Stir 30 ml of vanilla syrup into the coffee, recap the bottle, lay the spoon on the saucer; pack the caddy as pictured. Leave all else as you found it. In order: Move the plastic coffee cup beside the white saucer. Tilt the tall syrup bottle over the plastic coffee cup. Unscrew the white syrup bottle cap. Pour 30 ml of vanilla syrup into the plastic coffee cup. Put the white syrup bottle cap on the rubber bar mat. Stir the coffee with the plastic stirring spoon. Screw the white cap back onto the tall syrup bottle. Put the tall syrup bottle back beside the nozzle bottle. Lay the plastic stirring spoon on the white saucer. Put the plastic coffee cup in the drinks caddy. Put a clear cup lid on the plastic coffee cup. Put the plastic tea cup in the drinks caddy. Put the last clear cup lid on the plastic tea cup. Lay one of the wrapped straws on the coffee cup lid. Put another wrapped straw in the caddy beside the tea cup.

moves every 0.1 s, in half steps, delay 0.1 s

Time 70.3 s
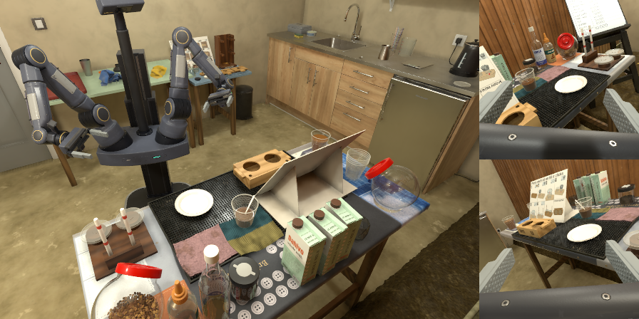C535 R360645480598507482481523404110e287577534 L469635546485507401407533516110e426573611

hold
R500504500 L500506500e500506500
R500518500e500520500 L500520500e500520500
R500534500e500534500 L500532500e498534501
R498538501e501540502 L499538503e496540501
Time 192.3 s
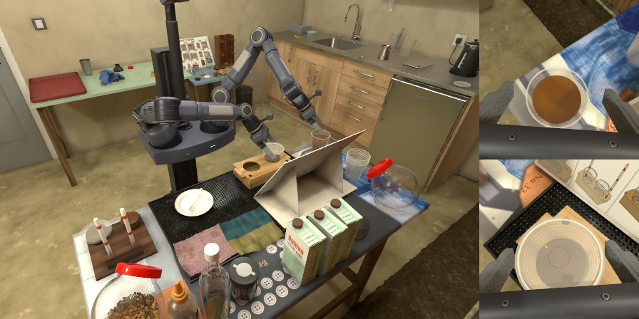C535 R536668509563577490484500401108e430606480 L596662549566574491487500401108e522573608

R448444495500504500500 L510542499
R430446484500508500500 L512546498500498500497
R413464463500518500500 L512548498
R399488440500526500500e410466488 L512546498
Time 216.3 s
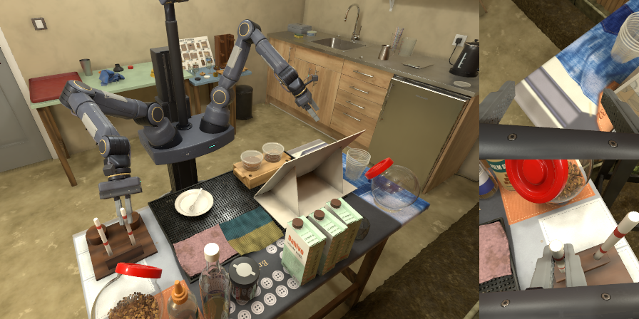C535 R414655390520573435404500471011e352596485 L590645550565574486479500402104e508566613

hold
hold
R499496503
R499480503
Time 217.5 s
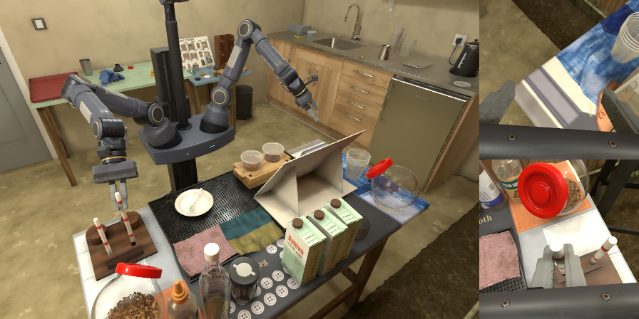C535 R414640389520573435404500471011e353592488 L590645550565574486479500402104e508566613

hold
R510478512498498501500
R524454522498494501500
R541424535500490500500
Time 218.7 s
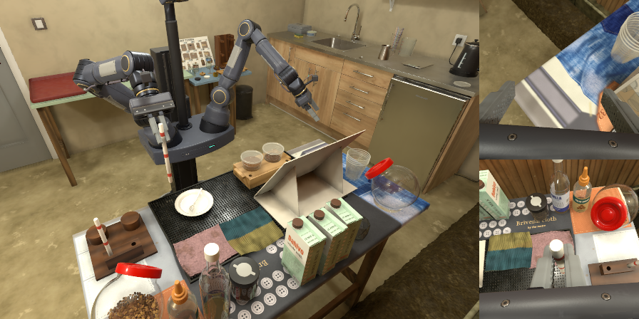C535 R451596418536573442416500446011e367579493 L590645550565574486479500402104e508565613

R611462593499474498500
R613472592500474500500
R616478596500474500500
R616484596500474500500
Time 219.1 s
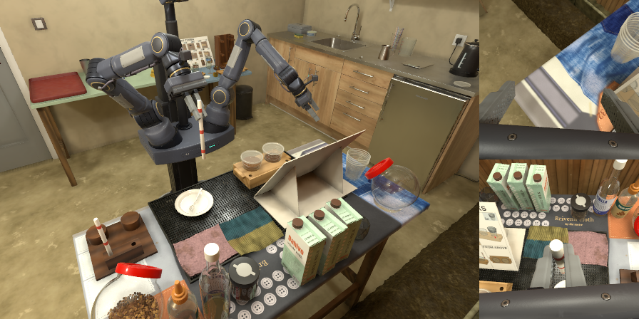C535 R475590438547573450428499431011e380578490 L590645550565574486479500402104e508565613

R617490597499474498500e579510484
R617496599501474497500
R617504599502472499500
R617512599500472500500
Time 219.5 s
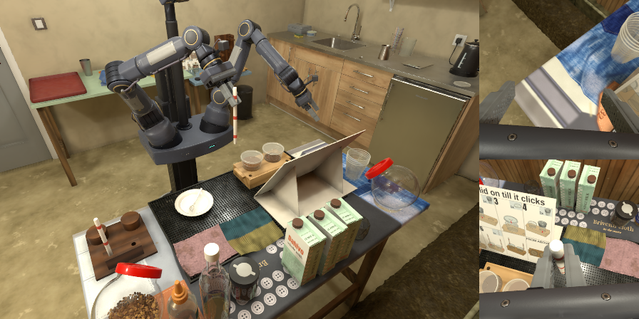C535 R501589459555573461442500418011e398580488 L590645550565574486479500402104e508566613

R615522598499474498500
R607530592499476498500
R602542590499476498500
R595558583499476498500
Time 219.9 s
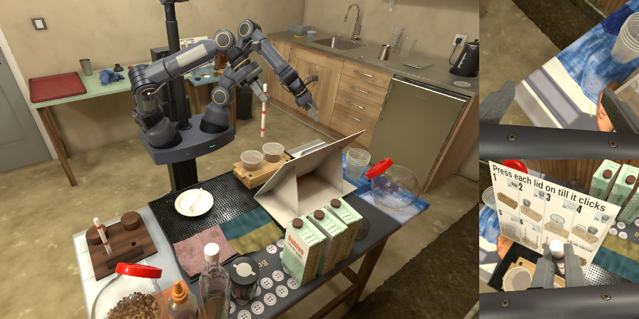C535 R525596479562573472458500409011e417584490 L590645550565574486479500402104e508566613

R589574577499478498500
R575586564500482500500
R567602561500484500500
R561604554499484498500
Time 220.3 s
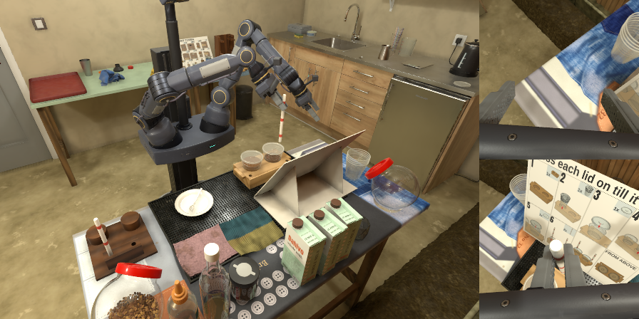C535 R543615493565574481472499404011e430592491 L590645550565574486479500402104e508566613

R555598550501486497500
R540586540502490499500
R525576526500494500500e527538493
R510562512499496498500
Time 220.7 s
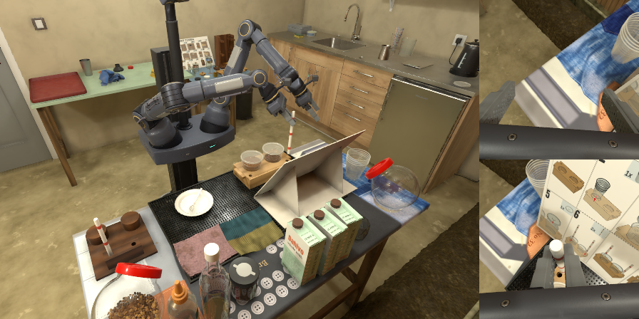C535 R553634502566573486479500402011e438600490 L590645550565574486479500402104e508565613

R501546504
R496526501
hold
hold
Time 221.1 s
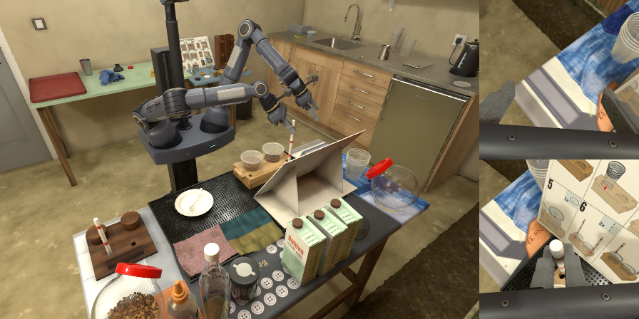C535 R553641502567573487480500402011e439602489 L590645550565574486479500402104e508565613

hold
hold
hold
R496498499
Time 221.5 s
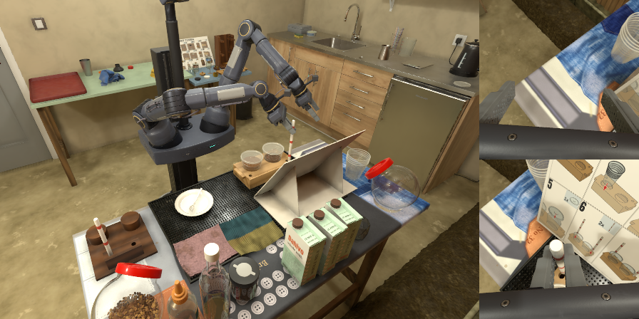C535 R553641502567573487480500402011e439602489 L590645550565574486479500402104e508565613

R495498497
hold
hold
hold
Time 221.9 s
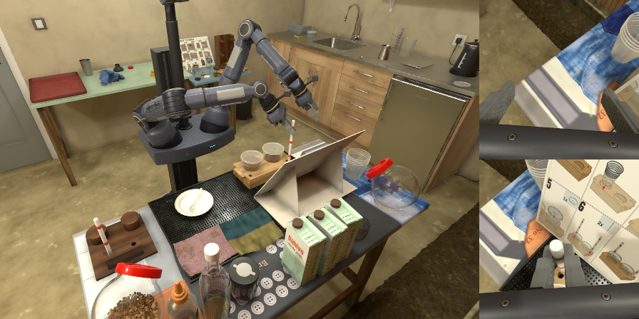C535 R553641502567573486480500402011e438602488 L590645550565574486479500402104e508565613

R497498503
R494498506
R490500509
R490500507
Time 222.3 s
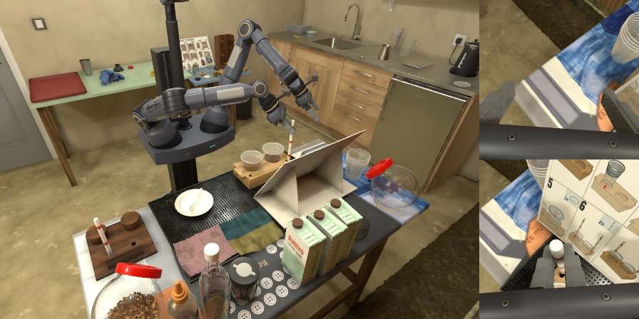C535 R552641503567573486480500402011e438602488 L590645550565574486479500402104e508565613

R492502507
R494504506
R497508503
R498508501
